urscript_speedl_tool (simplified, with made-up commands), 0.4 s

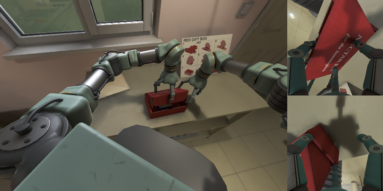R 284 507 411, -15 99 -3, 67 8 -74, 127, tips 0 -72 147, 61 36 147, -62 36 146. L 134 463 385, 4 99 -15, -96 8 28, 106, tips 0 62 147, 50 -28 147, -55 -31 146. Base. Head 27 52. Camera 596, 0 79 62, 100 0 0

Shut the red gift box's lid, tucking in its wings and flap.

right: speedl(in_tool([0.000, 0.000, 0.000, 0.00, 0.00, 0.00]), a=5)
right: rq_move(31)
right: set_thumb([0.000, 0.001, -0.003])
right: set_index([0.000, 0.000, 0.000])
right: set_middle([0.000, 0.000, 0.000])
left: speedl(in_tool([0.017, -0.012, 0.020, -0.14, -0.28, 0.00]), a=5)
left: rq_move(91)
left: set_thumb([0.000, 0.000, 0.000])
left: set_index([0.007, -0.004, 0.000])
left: set_middle([0.003, -0.001, 0.002])
set_base([0.000, 0.000, 0.000])
set_head([0.00, 0.00])
